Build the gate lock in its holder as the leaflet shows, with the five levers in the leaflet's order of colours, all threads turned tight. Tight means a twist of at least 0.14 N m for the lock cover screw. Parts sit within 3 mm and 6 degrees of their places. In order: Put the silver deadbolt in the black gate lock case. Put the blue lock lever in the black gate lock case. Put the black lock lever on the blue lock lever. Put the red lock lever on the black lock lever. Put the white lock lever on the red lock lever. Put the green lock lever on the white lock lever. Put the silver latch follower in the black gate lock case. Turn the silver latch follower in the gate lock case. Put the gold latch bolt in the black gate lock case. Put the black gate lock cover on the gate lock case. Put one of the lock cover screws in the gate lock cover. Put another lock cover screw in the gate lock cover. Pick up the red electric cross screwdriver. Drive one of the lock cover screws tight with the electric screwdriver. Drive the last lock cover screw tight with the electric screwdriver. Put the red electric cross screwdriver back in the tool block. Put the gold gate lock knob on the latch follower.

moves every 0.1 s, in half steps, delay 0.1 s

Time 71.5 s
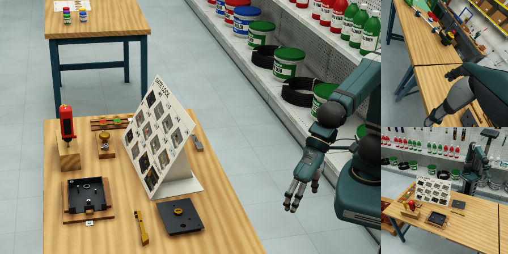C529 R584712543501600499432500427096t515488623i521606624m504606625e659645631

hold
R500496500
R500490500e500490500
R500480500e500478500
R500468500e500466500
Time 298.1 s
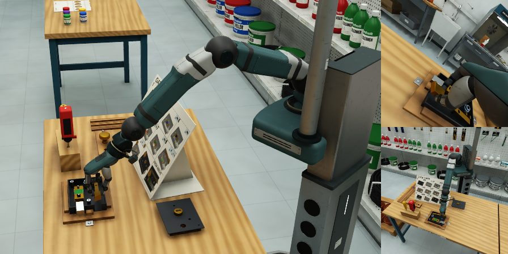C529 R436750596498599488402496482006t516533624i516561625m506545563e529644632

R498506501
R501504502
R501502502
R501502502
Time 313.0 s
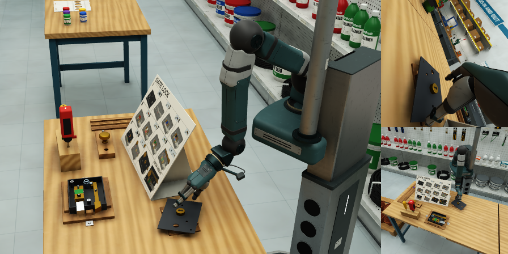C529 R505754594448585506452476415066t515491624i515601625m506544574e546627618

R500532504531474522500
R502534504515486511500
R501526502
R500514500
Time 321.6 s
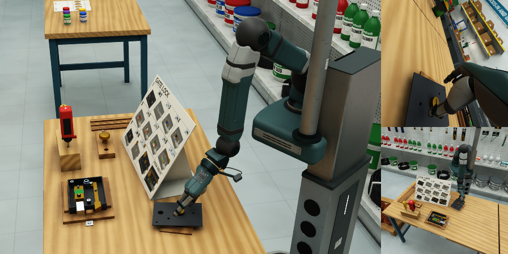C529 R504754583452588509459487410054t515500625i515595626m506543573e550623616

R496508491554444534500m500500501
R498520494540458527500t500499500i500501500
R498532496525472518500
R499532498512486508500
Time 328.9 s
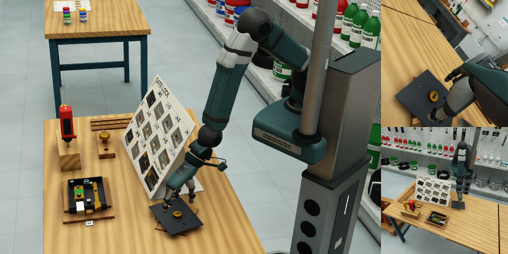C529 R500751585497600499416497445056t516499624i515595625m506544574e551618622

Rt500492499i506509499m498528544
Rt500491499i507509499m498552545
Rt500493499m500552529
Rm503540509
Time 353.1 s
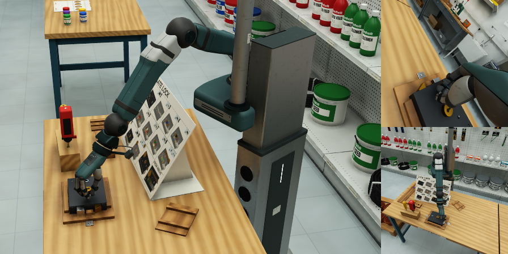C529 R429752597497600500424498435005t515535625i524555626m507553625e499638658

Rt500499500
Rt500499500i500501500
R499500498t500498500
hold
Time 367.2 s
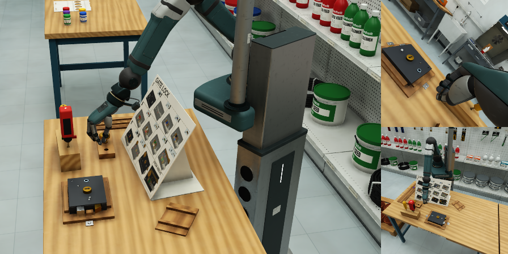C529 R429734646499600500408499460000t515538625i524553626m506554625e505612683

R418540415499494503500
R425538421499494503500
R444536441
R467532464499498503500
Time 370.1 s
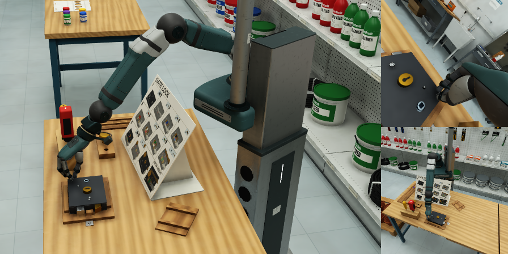C529 R411752622499600499412498452000t515538625i524553626m506554625e491638669

R500504500
R500504500
hold
hold
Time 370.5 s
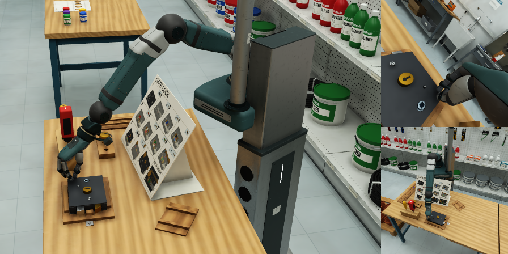C529 R411752622498600499412498452000t515538625i524553626m506554625e491639669

R501502502
R501504502
R500504500
R502506499
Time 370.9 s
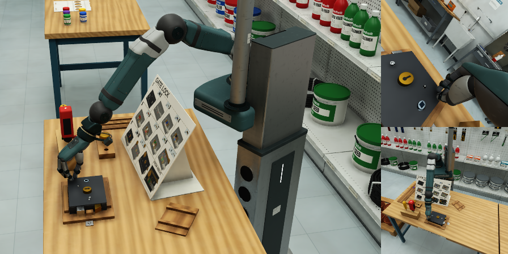C529 R411753622498600499412498452000t515539625i524553626m506554625e491639669

hold
hold
hold
Rt501499500i500500501m500499500
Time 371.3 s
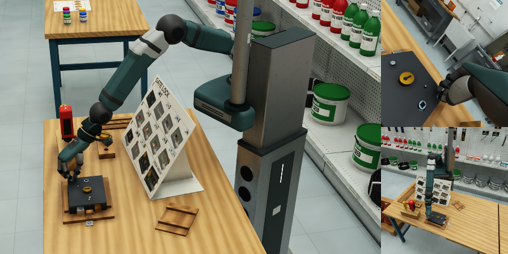C529 R411753622498600499412498452000t515539625i524553626m506554625e490639669

Rm500499500
Ri500499500m500501500
Rt500499500i499498499m500501500
hold
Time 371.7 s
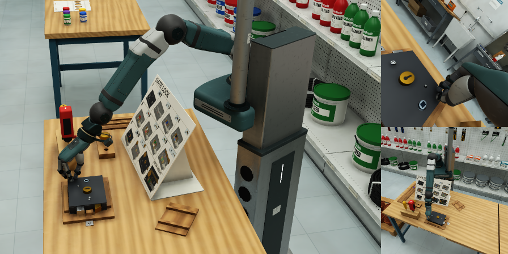C529 R411753622499600499412498452002t516537625i524553626m506554625e490639669

hold
Rt500499500
hold
hold
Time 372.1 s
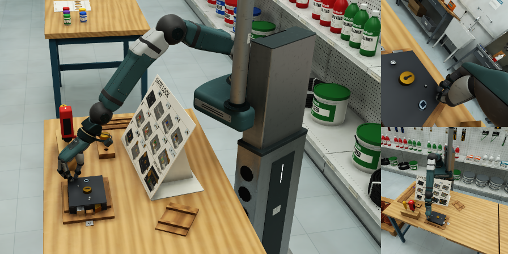C529 R411753622499600499412498452003t515536625i524553626m506555625e490639669

Rt501499500
hold
hold
hold
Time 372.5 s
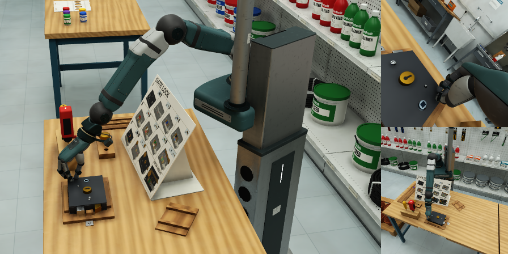C529 R411753622499600499412498452004t516535625i524552626m506555625e490639669

hold
hold
hold
hold
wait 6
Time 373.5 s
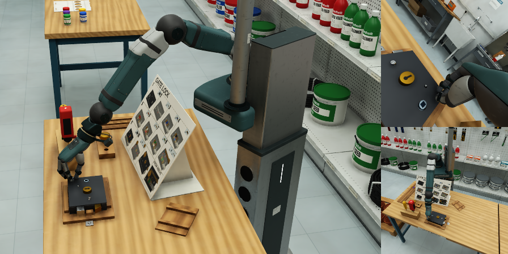C529 R411753622499600499412498452004t516535625i524552626m506555625e490639669

hold
hold
hold
hold
R497498497
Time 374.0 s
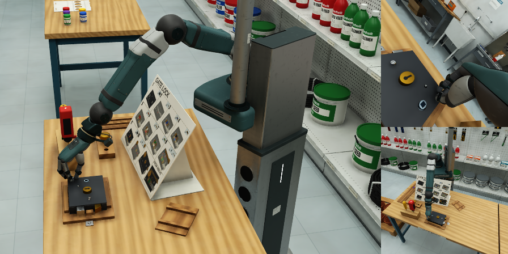C529 R411753622499600499412498452004t516535625i524552626m506555625e490639669

R493498494
R496498495
R500498496
hold
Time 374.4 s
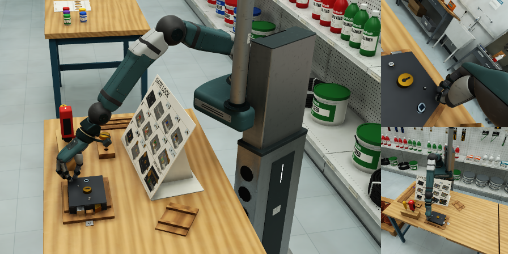C529 R410753621499600499412498452004t516535625i524552626m506555625e490640669

R504498500
R505500502
R503500503
R502500504
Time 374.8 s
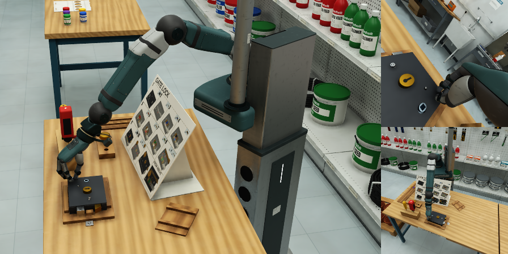C529 R411753621499600499412498452004t516535625i524552626m506555625e491639669

R500500504
R498500505
hold
R496500502
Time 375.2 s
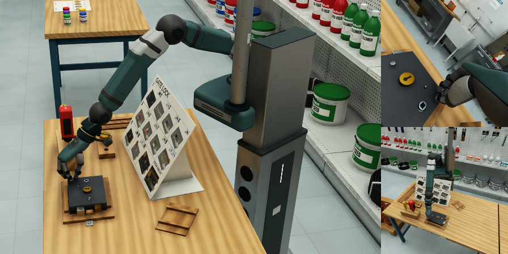C529 R411753621498600499412498452004t516535625i524552626m506555625e490639669

R496500502
R496500500
R497500497
R498500496
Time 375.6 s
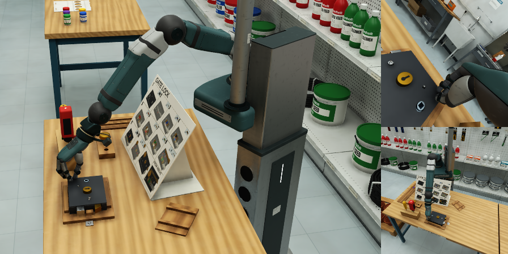C529 R410753622498600499412498452004t516535625i524552626m506555625e490640669

R500500496
R503500497
R503500497
R504498498
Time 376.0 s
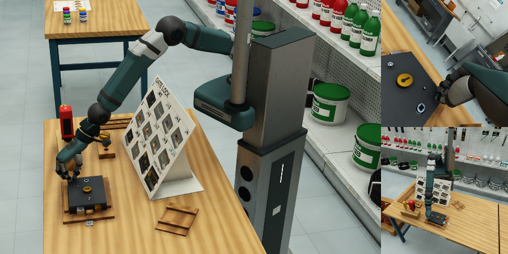C529 R410753621499600499412498452004t516535625i524552626m506555625e490640669

R504500500
R503500503
R503500503
R499498503
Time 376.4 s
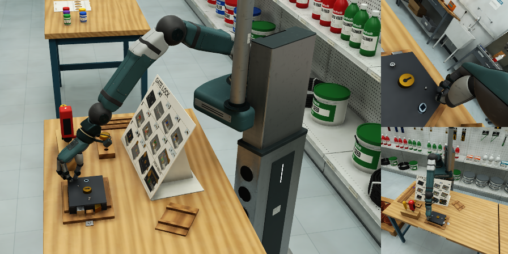C529 R410753621499600499412498452004t516535625i524552626m506555625e490640669

hold
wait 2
R501500502
hold
hold
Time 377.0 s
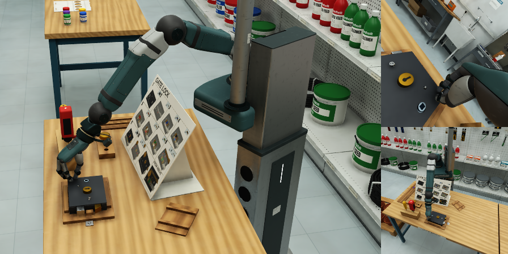C529 R410753621499600499412498452004t516535625i524552626m506555625e490640669

R500500500
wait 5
Rt499500500
hold
hold
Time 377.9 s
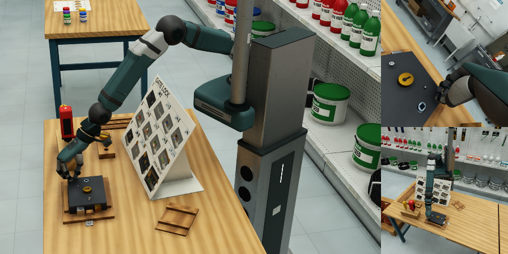C529 R410753621499600499412498452004t516535625i524552626m506555625e490640669

hold
Rt500499500
hold
hold
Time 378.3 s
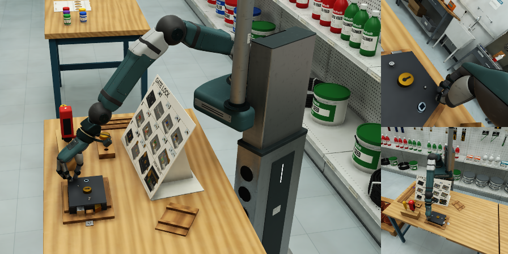C529 R410753621499600499412498452004t516534625i524552626m506555625e490640669

hold
hold
R500498500
hold
R498496501
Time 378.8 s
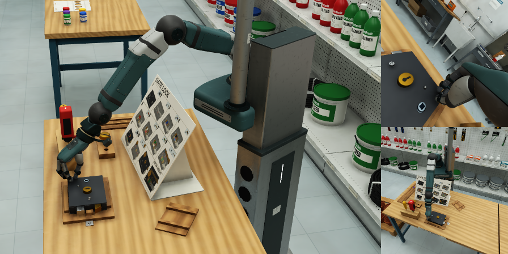C529 R410753621499600499412498452005t516534625i524552626m506555625e490640669

R498496501
hold
hold
hold
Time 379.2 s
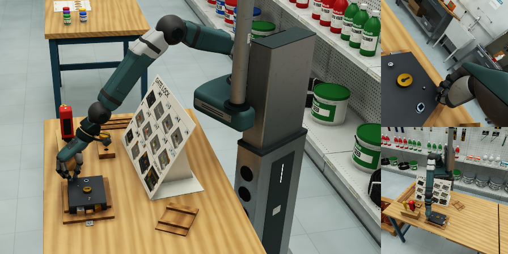C529 R410753621499600499412498452005t516534625i524552626m506555625e490640669

hold
hold
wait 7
R504500498
hold
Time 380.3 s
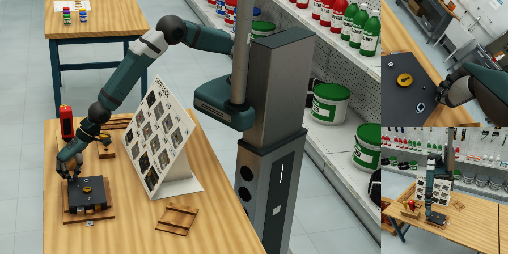C529 R410753621499600499412498452005t516534625i524552626m506555625e490640669

R504498498
R504498500
R506500504
R502500506
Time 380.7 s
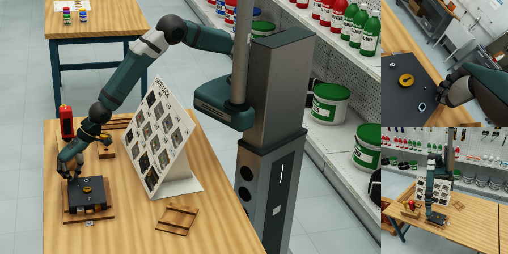C529 R411753621499600499412498452005t516534625i524552626m506555625e491639669

R499500507
R496498506
R494498502
R494500501
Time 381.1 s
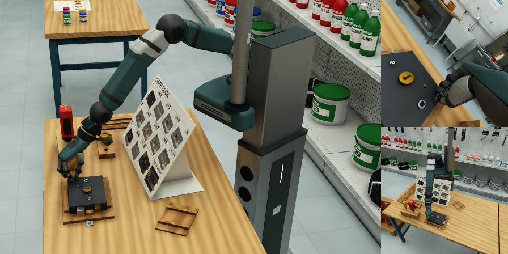C529 R411753622498600499412498452005t516534625i524552626m506555625e491639669

R493502499
R494500496
R498500494
R501500493
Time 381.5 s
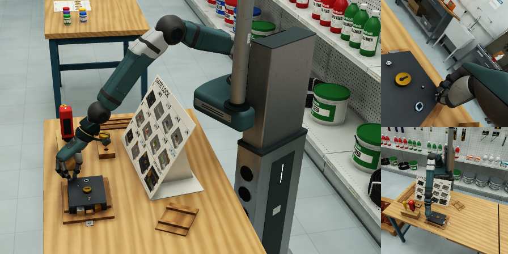C529 R409753622498600499412498453005t516534625i524552626m506555625e490640669

R503500492
R504500494
R507500497500498500500
R509498501
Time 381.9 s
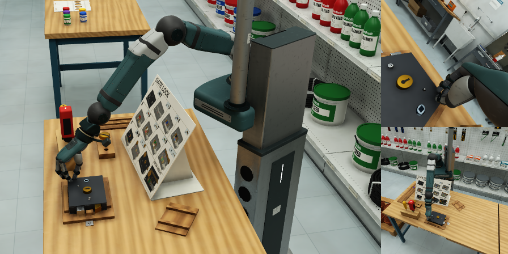C529 R410753620499600499412498452005t516533625i524552626m506555625e490640669

R508500503
R505500507
R503500507
R501502506500502500500
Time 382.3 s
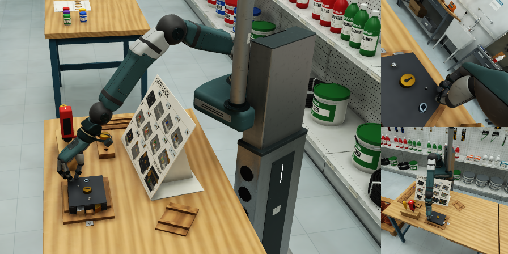C529 R411753621498600499412498452006t516533625i524552626m506556626e491639669

R498502505
R494502502
R496500500
R497500499
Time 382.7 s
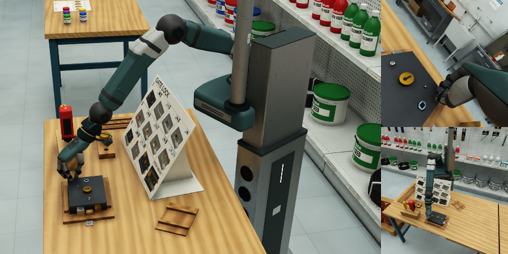C529 R411753621498600499412498452005t516533625i524552626m506555626e490639669

R499500498
hold
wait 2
R500498500i500508500m500505500
R500496500
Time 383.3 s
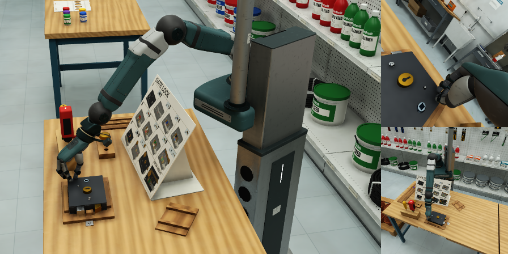C529 R410753621498600499412498452005t516533625i524552626m506555625e490640669

R500492500
R501486502
R501474502
R500464500
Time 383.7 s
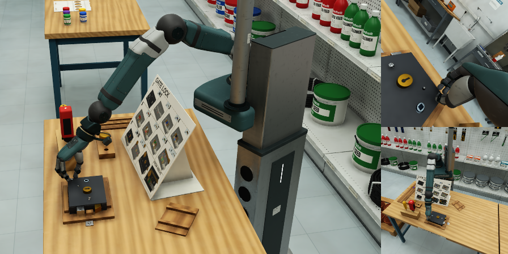C529 R410752621499600499412498452011t516533625i524560626m506560625e491639669

R500464500
R502472499
R500484500
R500494500
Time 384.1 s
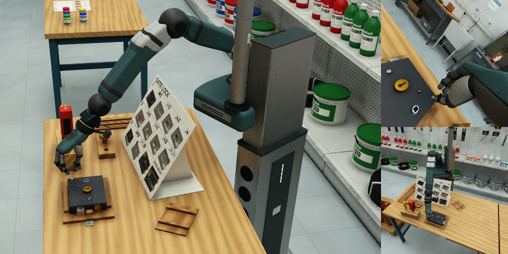C529 R410745621498600499412498452011t516533625i524560626m506560626e493634670

hold
hold
R514502481500496500500
R528504458500492500500
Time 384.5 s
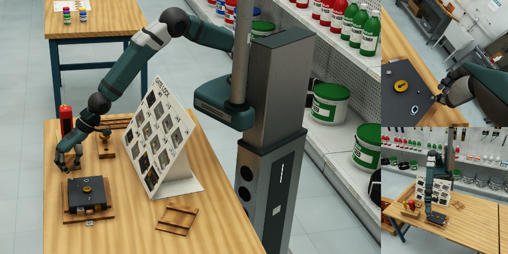C529 R411744620499600499413498451011t516533625i524560626m506560626e493634670

R544506435500488500500
R554508423500484500500
R561508419500482500500
R563510423500484500500
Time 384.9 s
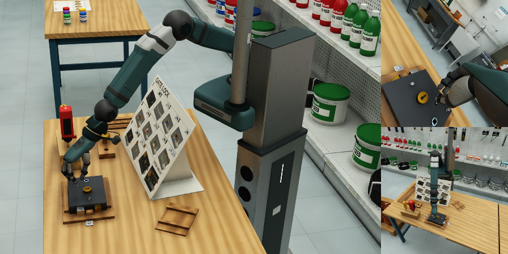C529 R420746607499600499417498444011t516534625i524560626m506560626e496634665

R555518435498486501500
R541526454498490501500
R524528475
R509524490
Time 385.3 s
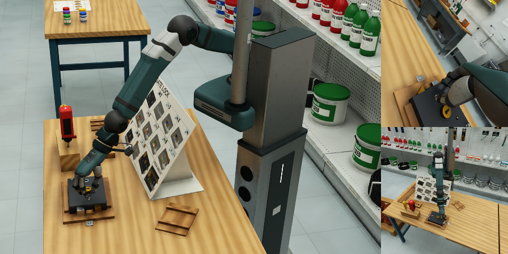C529 R430750595498600499423498436011t516534625i524560626m506560626e500636658

R499516498
R496508500
R496502500
R496500500
